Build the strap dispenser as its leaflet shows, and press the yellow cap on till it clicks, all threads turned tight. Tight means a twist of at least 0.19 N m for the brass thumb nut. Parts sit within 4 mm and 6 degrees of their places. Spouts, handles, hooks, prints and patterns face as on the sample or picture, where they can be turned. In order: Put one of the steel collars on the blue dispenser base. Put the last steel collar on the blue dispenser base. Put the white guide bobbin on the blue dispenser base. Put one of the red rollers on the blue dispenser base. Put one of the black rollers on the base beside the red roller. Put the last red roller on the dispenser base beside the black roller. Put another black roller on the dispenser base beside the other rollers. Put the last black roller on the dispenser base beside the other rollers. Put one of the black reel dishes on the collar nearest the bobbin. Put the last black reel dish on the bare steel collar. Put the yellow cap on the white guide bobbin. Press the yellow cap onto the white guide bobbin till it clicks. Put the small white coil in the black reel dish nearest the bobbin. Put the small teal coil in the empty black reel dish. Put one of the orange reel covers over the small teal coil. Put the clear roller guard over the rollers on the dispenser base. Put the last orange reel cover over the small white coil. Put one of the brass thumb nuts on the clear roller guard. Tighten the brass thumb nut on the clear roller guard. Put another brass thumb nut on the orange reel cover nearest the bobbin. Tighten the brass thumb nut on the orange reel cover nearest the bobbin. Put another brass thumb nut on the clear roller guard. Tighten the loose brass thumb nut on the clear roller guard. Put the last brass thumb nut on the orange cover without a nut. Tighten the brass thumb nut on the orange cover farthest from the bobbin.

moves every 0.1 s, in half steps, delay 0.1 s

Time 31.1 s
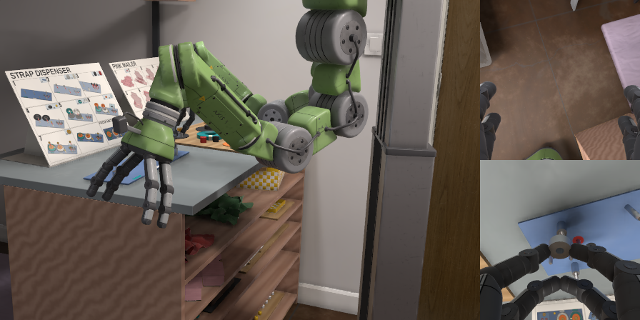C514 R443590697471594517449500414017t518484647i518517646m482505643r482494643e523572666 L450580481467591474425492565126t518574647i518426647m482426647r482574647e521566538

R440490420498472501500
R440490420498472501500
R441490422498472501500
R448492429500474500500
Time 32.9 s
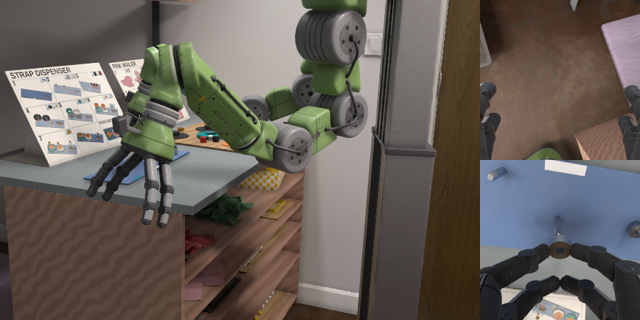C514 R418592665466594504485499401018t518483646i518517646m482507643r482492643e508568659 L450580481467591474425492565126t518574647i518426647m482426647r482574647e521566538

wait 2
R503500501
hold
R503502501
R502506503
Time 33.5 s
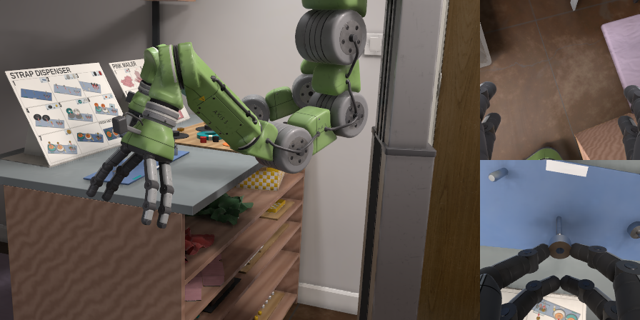C514 R418592665466594504485499401018t518483646i518517646m482507643r482492643e508568659 L450580481467591474425492565126t518574647i518426647m482426647r482574647e521566538

R502508503
R503510501
R503510501
R503508501
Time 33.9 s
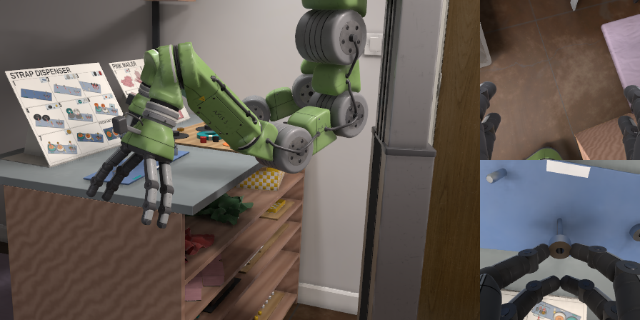C514 R418595665466594504485499401018t518483646i518517646m482507643r482492643e509569659 L450580481467591474425492565126t518574647i518426647m482426647r482574647e521566538

R501508502
R501510502
R503510501
R503510501
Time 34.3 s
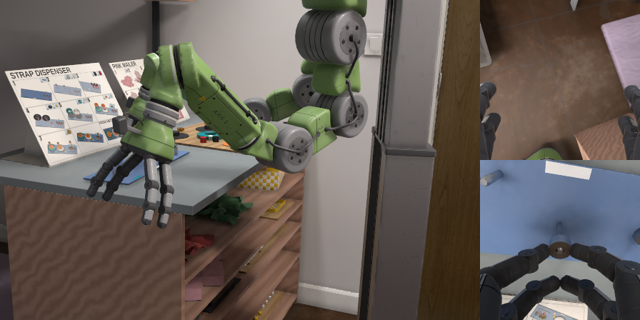C514 R418597666466594504485499401018t518483646i518517646m482507643r482492643e509570659 L450580481467591474425492565126t518574647i518426647m482426647r482574647e521566538

R503510501
R501508502
R501508502
R503510501
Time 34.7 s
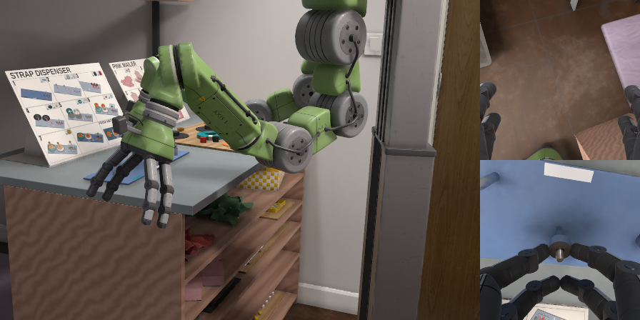C514 R418599665466594504485499401018t518483646i518517646m482507643r482492643e510571659 L450580481467591474425492565126t518574647i518426647m482426647r482574647e521566538

R503510501
R503510501
R501508502i501490497
R501508502
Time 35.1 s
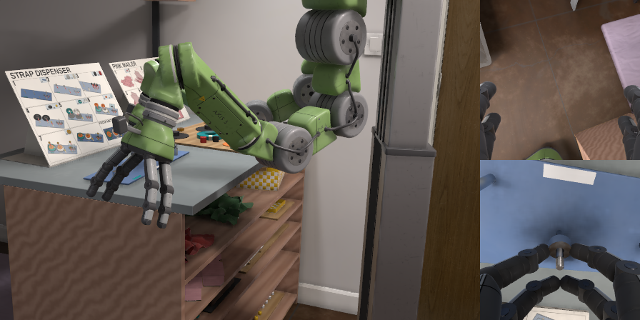C514 R418602665466594504485499401018t518483646i518517646m482507643r482492643e510572659 L450580481467591474425492565126t518574647i518426647m482426647r482574647e521566538

R504508502
R503510501i501489496
R501510502
R503510501
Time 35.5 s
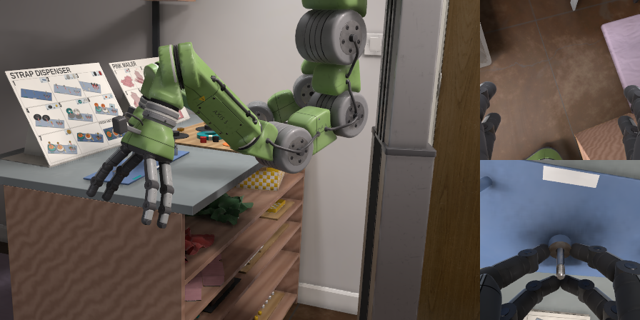C514 R418604665466594504485499401018t518483646i518517646m482507643r482492643e511573659 L450580481467591474425492565126t518574647i518426647m482426647r482574647e521566538

R503510501
R503508501t500504499i501495498
Rt500501500i500500501
Rt500499500i500501500m500501500r500499500
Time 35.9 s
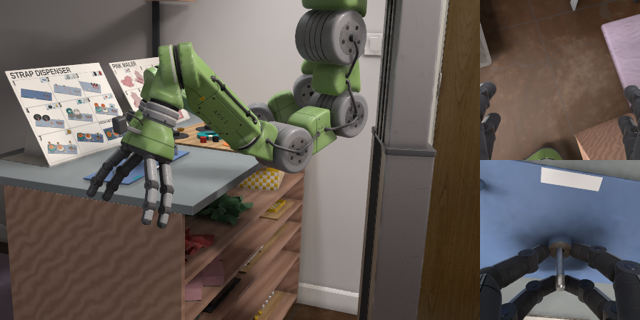C514 R418606665466594504485499401019t518483647i518518646m482507643r482492643e511574659 L450580481467591474425492565126t518574647i518426647m482426647r482574647e521566538

Rt500498500i500501500m500502500r500498500
Rt500498499i500502499m500503500r500497500
Rt500497499i500503499m500504500r500496500
R501500502t500493500i500507500m500512502r500488502
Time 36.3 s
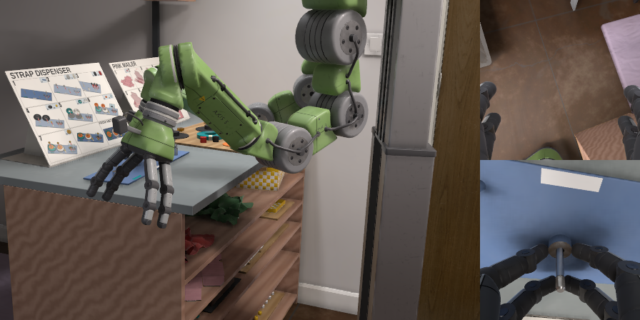C514 R418606665466594504485499401023t518481646i518520646m482509643r482490643e511574659 L450580481467591474425492565126t518574647i518426647m482426647r482574647e521566538

Ri500505501m500513503r500487503
Rm500512503r500489503
hold
R503490501m500504501r500496501
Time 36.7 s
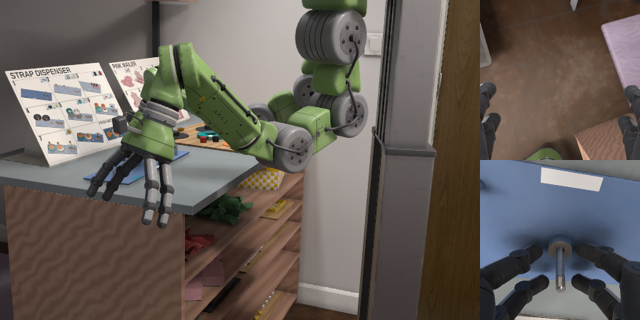C514 R418606665466594504485499401034t518475646i518525647m482523646r482477646e511574659 L450580481467591474425492565126t518574647i518426647m482426647r482574647e521566538

R503472501i500502500
R502446503i500501500
R504420507500502500500
R516420525500510500500t500501500i500498500m500498500r500502500
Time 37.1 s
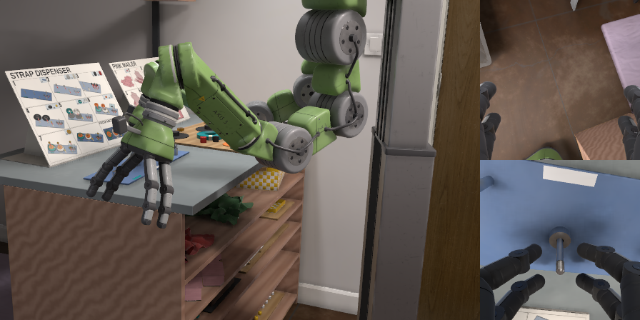C514 R418598666466594504485499401036t518474646i518526647m482525647r482475647e509570659 L450580481467591474425492565126t518574647i518426647m482426647r482574647e521566538

R531444556500520500500t500505499i500491498m500492498r500508498
R544472581500530500500t500502500i500497500m500498500r500502500
R551490591500534500500t500504500i500494499m500495499r500505499
R553500594501534497500t500500501i500502501m500502501r500498501
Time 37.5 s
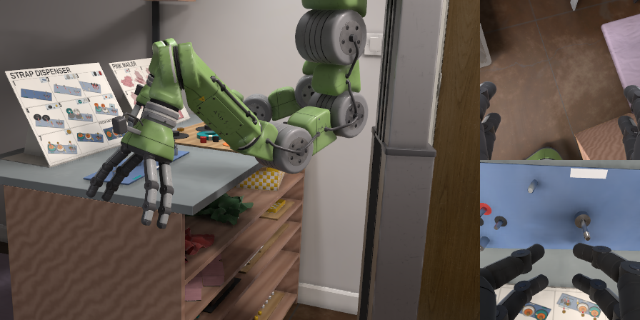C514 R425587679467594510468499405028t518477646i518521646m482521646r482479646e513569663 L450580481467591474425492565126t518574647i518426647m482426647r482574647e521566538

R553504594501534497500
R552504593500536500500t500499500
R552504593500536500500
R552502593502534499500m500501500
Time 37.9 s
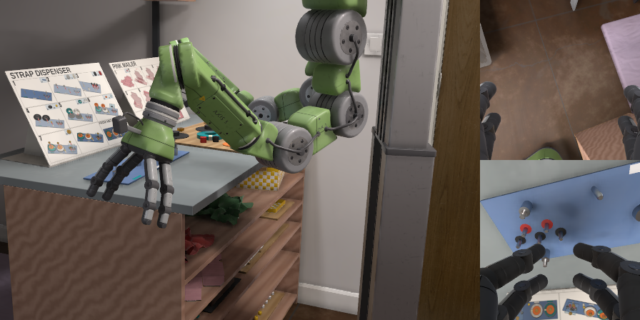C514 R437588699471594518445499417028t518478647i518522647m482522647r482478647e518571669 L450580481467591474425492565126t518574647i518426647m482426647r482574647e521566538

R554502592502534499500
R554502592502534499500
R554502592502534499500
R554502592502534499500
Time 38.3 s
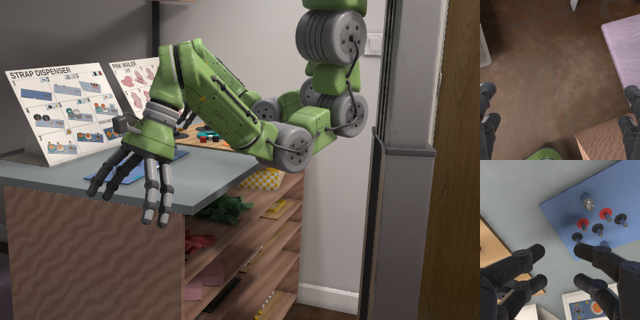C514 R449589720477594525425499434029t518477647i518522647m482523647r482478647e522571675 L450580481467591474425492565126t518574647i518426647m482426647r482574647e521566538

R554502592500536500500
R554502592500536500500
R554502592502534499500
R552502590502534499500
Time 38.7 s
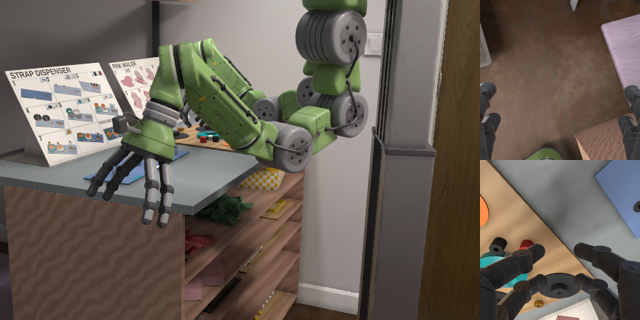C514 R461589740484594530410499456029t518477647i518522647m482523647r482478647e523571682 L450580481467591474425492565126t518574647i518426647m482426647r482574647e521566538

R554502589502534499500
R554502589502534499500
R555502590500536500500
R554502589500536500500
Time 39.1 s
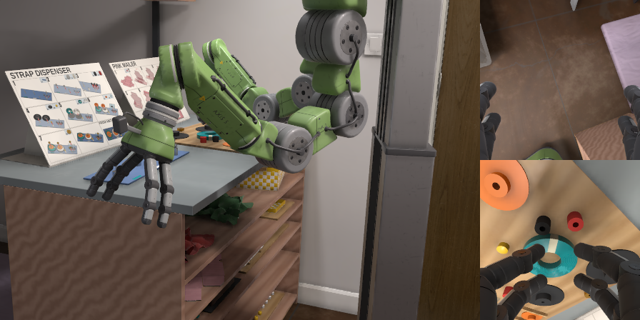C514 R473590760493594533402500481029t518477647i518522647m482523647r482478647e523569691 L450580481467591474425492565126t518574647i518426647m482426647r482574647e521566538

R554500589502534499500
R555500590502534499500
R555500590503536501500
R553500587503534501500
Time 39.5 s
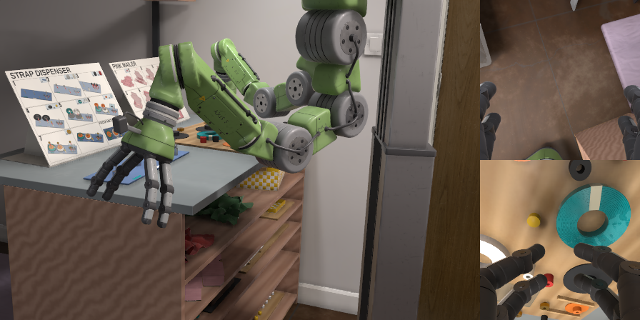C514 R486591780503594533400500508029t518477647i518522647m482523647r482478647e524564703 L450580481467591474425492565126t518574647i518426647m482426647r482574647e521566538

R551500584503532501500
R547504574502530499500
R539508561500524500500
R525514539501516502500
